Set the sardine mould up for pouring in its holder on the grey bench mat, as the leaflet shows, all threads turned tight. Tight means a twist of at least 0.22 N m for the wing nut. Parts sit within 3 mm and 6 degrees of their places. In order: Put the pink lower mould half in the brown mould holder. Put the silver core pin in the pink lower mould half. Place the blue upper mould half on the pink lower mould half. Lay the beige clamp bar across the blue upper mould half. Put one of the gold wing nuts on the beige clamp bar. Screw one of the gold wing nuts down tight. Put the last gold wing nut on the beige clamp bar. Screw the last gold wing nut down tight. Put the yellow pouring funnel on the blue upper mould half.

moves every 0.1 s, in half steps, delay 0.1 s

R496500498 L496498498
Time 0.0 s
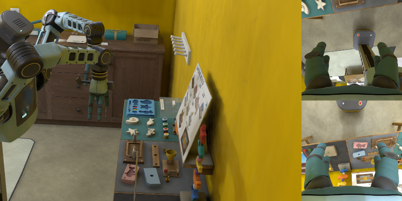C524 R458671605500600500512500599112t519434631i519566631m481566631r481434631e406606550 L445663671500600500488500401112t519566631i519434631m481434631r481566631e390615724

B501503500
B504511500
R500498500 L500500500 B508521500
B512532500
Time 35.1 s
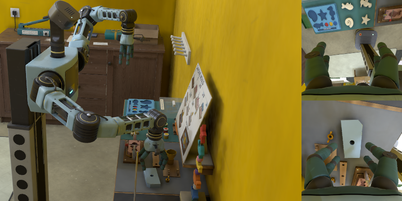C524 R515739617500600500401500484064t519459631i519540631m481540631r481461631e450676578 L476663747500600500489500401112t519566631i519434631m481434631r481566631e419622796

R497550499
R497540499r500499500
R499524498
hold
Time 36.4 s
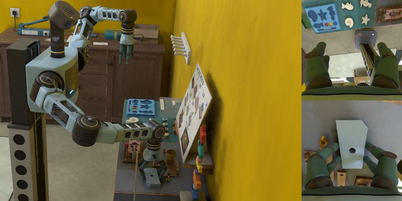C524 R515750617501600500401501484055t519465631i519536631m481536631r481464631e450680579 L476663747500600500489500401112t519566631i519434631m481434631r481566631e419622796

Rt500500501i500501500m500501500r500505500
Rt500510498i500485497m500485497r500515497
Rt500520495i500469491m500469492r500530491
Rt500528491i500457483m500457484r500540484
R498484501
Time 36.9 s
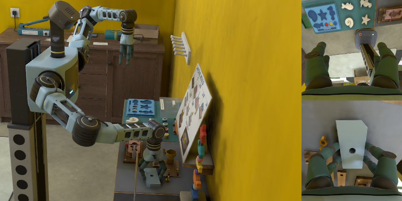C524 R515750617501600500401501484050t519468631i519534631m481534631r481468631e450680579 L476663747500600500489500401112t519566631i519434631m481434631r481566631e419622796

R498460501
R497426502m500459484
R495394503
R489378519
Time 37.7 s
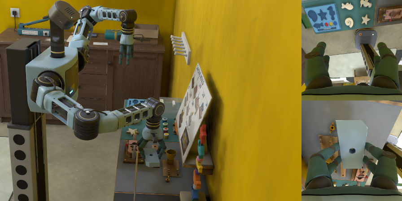C524 R512726624501600500401501486049t519468631i519534631m481534631r481468631e451672577 L476663747500600500489500401112t519566631i519434631m481434631r481566631e419622796

R444490639501510502500
R442496640500510500500
R442500640500510500500
R445510633500510500500
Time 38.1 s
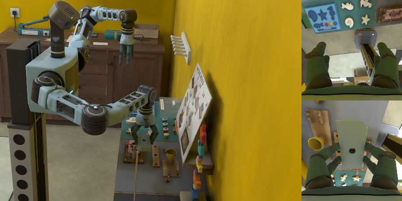C524 R503722647501600500400501492049t519468631i519534631m481534631r481468631e457671586 L476663747500600500489500401112t519566631i519434631m481434631r481566631e419622796

R450526623503508501500
R461542593503506501500
R474552558
R486546526
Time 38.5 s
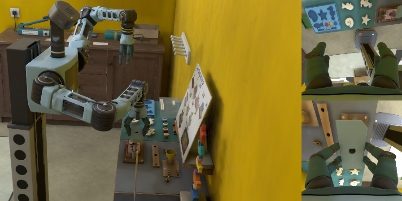C524 R495726668501600500400501497049t519468631i519534631m481534631r481468631e463674599 L476663747500600500489500401112t519566631i519434631m481434631r481566631e419622796

R493528507500502500500
hold
hold
R499498498
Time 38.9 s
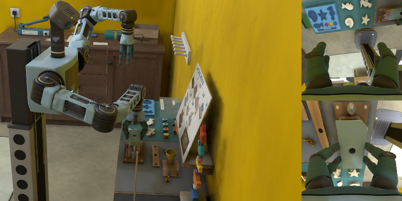C524 R494732672500600500400500498049t519468631i519534631m481534631r481468631e464677602 L476663747500600500489500401112t519566631i519434631m481434631r481566631e419622796

hold
R499500498
R501508497
R501520497502500499500
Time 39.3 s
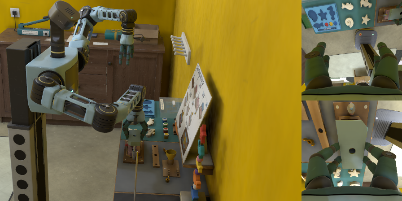C524 R494733672500600500400500498049t519468631i519534631m481534631r481468631e464677602 L476663747500600500489500401112t519566631i519434631m481434631r481566631e419622796

R501532497
R501538497
R499536498
R497528499
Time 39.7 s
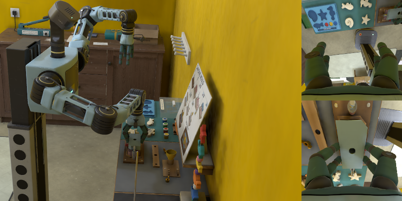C524 R494738672501600500400501498049t519468631i519534631m481534631r481468631e463680602 L476663747500600500489500401112t519566631i519434631m481434631r481566631e419622796

R496516501
R496506498
hold
hold
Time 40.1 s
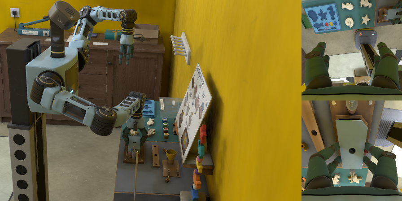C524 R494741672501600500400501498049t519469631i519534631m481534631r481468631e463681602 L476663747500600500489500401112t519566631i519434631m481434631r481566631e419622796

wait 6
Rt500514497i500478495m500478495r500521495
Rt501500500i500500499m500499500r500499500
R499496498t500498500i500502500m500502500r500498500
R501490497t500496500i500504500m500504500r500496500
R504470495t499492500i500507500m500507500r500492500
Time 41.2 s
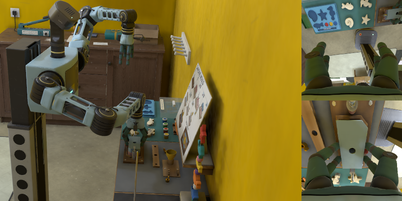C524 R494741672501600500400501498054t519466631i519537631m481536631r481466631e463681602 L476663747500600500489500401112t519566631i519434631m481434631r481566631e419622796

R513450491i500507500m500507500
R545444482500498500500i500504500m500503500r500495500
R579450471i500500501
R604468461i500499500
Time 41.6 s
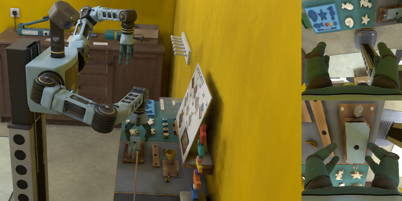C524 R499734670501600500400501498067t518459631i519543631m481542631r481459631e463678601 L476663747500600500489500401112t519566631i519434631m481434631r481566631e419622796

R610486460500498500500
R592502465i500499500
R569510473
R538510484
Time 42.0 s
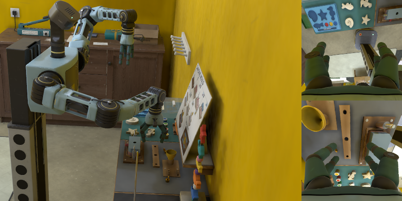C524 R517732664499600500400499496066t518459631i519541631m481542631r481459631e466675606 L477663747500600500489500401112t519566631i519434631m481434631r481566631e419622796

R516506492
hold
hold
hold
R499526498t500512500i500488500m500488500r500512500
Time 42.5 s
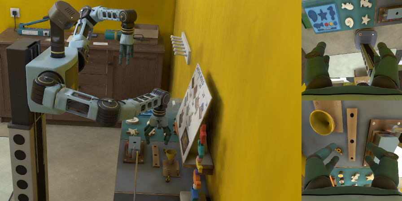C524 R520733663500600500400500496066t518459631i519541631m481542631r481459631e466675608 L476663747500600500489500401112t519566631i519434631m481434631r481566631e419622796

R499554498500502500500
R498578497t500503500i500496500m500496500r500504500
R496584498t500511498i500483496m500482496r500517496
R496576498t500504500i500493499m500494499r500507499
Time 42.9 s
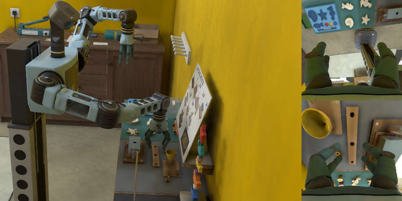C524 R520738663500600500400500497047t518469631i519532631m481533631r481468631e466678609 L476663747500600500489500401112t519566631i519434631m481434631r481566631e419622796

R497564499t500515497i500479494m500479495r500521495
R497540499t500497501i500505501m500505501r500495501
Rm500507502
Ri500511503m500511503r500488503
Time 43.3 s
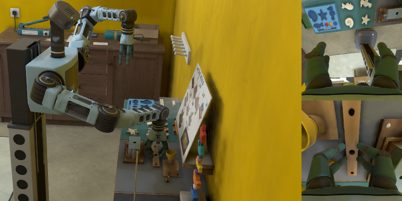C524 R520751663500600500400500497025t518478629i519519628m481520629r481481629e465682611 L476663747500600500489500401112t519566631i519434631m481434631r481566631e419622796

hold
Rr500498501
Rt500497501i500504501
Rt500504500i500497500m500496500r500505500
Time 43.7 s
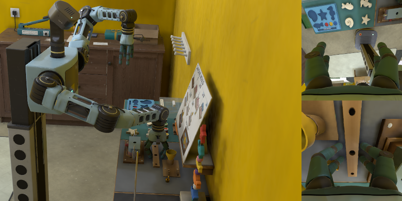C524 R520752663500600500400500497039t518472631i519527631m481527631r481472631e465683611 L476663747500600500489500401112t519566631i519434631m481434631r481566631e419622796

Ri500496500
Rt500505500
Rt500505500i500496500m500495500r500505500
Rt500505500i500496500r500505500
Rt500505500i500501500m500495500r500505500
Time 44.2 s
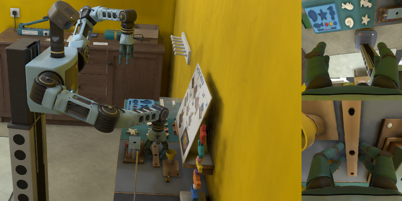C524 R520752663500600500400500497034t518475631i519525631m481525631r481475631e465683611 L476663747500600500489500401112t519566631i519434631m481434631r481566631e419622796

Rt500505500i500501500m500495500r500505500
Rt500506500r500505500
Rt500506500m500494500r500505500
Rt500506499m500499499r500500499
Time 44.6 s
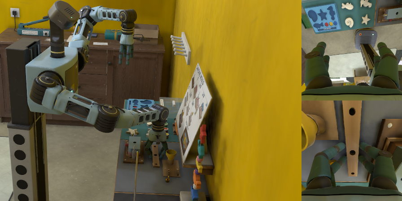C524 R520752663501600500400501497031t518478632i519525631m481524632r481480631e465683611 L476663747500600500489500401112t519566631i519434631m481434631r481566631e419622796

Rt500507499m500499499r500499499
Rt500504499
Rt500507498i500490498m500488497r500512497
Rt500513495i500480494m500478493r500521493
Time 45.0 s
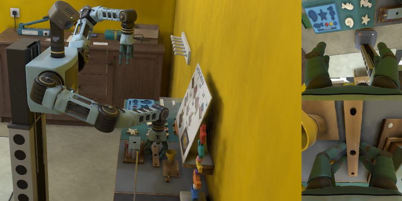C524 R521752663501600500400501497028t518481631i519525631m481525631r481480631e465683611 L476663747500600500489500401112t519566631i519434631m481434631r481566631e419622796

Rt500518492i500474490m500472489r500527488
hold
R496490498
R496468498
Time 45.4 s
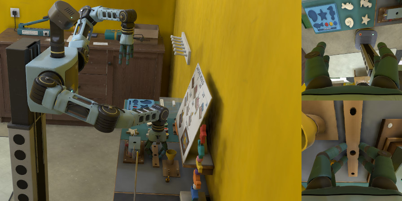C524 R520752663500600500400500497024t518483630i519523630m481523631r481483631e465683611 L476663747500600500489500401112t519566631i519434631m481434631r481566631e419622796

R494434499
R488402501
R466392506
R435400515
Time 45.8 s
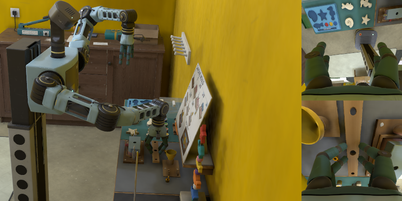C524 R520743663501600500400501497024t518483630i519523630m481523631r481483631e465679609 L476663747500600500489500401112t519566631i519434631m481434631r481566631e419622796

R406426522
R390456526
R393480524501502502500
R411494519
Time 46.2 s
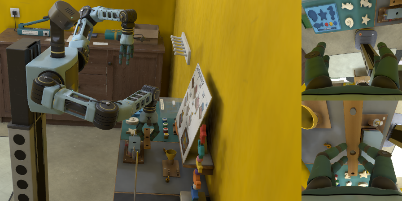C524 R507729666501600500400501497024t518483630i519523630m481523631r481483631e464675602 L476663747500600500489500401112t519566631i519434631m481434631r481566631e419622796

R438498512499502503500
R466500506
hold
hold
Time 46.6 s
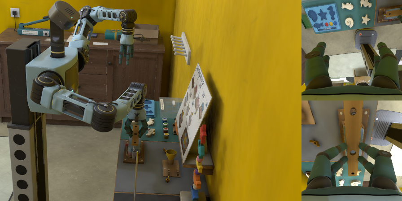C524 R495729669501600500400501499024t518483630i519523630m481523631r481483631e463675599 L476663747500600500489500401112t519566631i519434631m481434631r481566631e419622796

hold
hold
R498510501
R499520503502500499500t500515494i500475490r500526487
R499534503
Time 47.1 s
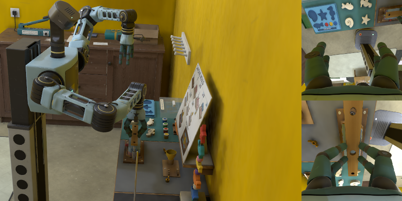C524 R494729669500600500400500499024t518483630i519523630m481523631r481483631e463676599 L476663747500600500489500401112t519566631i519434631m481434631r481566631e419622796

R500540500
R499540498
R497534499
R497522499
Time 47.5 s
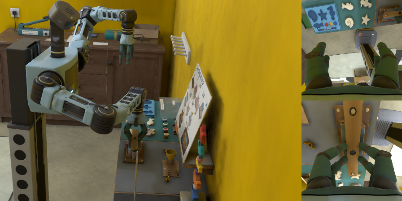C524 R495735670500600501400500499024t518483630i519523630m481523631r481483630e463679600 L476663747500600500489500401112t519566631i519434631m481434631r481566631e419622796

hold
R499502498
hold
hold
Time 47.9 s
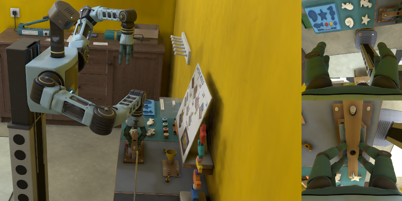C524 R494738670500600501400500498024t518483630i519523630m481523631r481483630e463680600 L476663747500600500489500401112t519566631i519434631m481434631r481566631e419622796

Rt500508498i500487496m500486496r500514495
R499500498t500499500i500499500m500499500r500499500
R499498498t500498500i500502500m500502500r500498500
R499492498t500496500i500504500m500504500r500496500
R503476498502496499500t500492500i500507500m500507500r500492500
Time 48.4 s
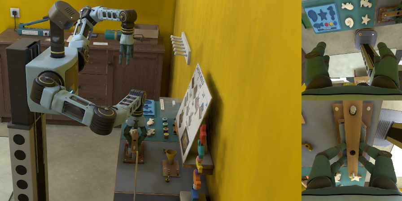C524 R495738670500600501400500498027t518481631i519524631m481524631r481481631e463680600 L476663747500600500489500401112t519566631i519434631m481434631r481566631e419622796

R511456498501492497500t500492500i500507500m500507500r500492500
R537446502499476488500i500502500m500502500
R565448504497458481500i500499500m500499500
R597464508493440471500
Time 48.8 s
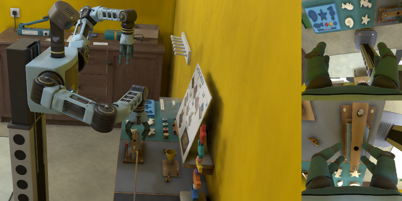C524 R498731670504600501401504490042t518472631i519530631m481530631r481473631e463677600 L476663747500600500489500401112t519566631i519434631m481434631r481566631e419622796

R612482509490432468500
R614498508489432466500m500499500
R604510508489440469500
R578522505492456477500
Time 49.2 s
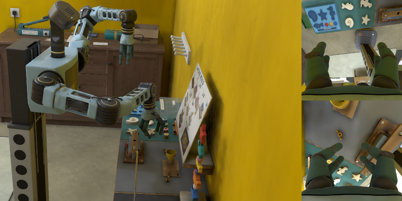C524 R518728672521598500414518453041t518472631i519529631m481529631r481472631e466672606 L476663747500600500489500401112t519566631i519434631m481434631r481566631e419622796

R552530502494472484500
R526524499496486491500
hold
hold
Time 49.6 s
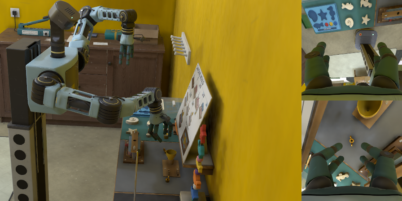C524 R527732673529596501424523439041t518472631i519529631m481528631r481472631e467673610 L476663747500600500489500401112t519566631i519434631m481434631r481566631e419622796

hold
hold
R506526498500502500500t500504500i500496500m500495500r500505500
R514552500500504500500
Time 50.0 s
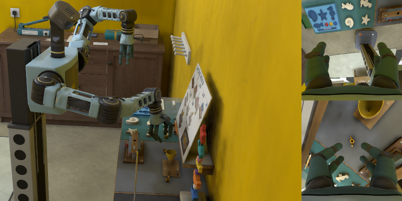C524 R527733673529596501425524439040t518472631i519529631m481528631r481472631e467673610 L476663747500600500489500401112t519566631i519434631m481434631r481566631e419622796

R522574500t500504500i500496500m500495500
R523578499t500504500i500496500m500496500r500504500
R521570498t501500500i500499500m500499500r500501500
R513554498t500505499i500492498m500492498r500508498
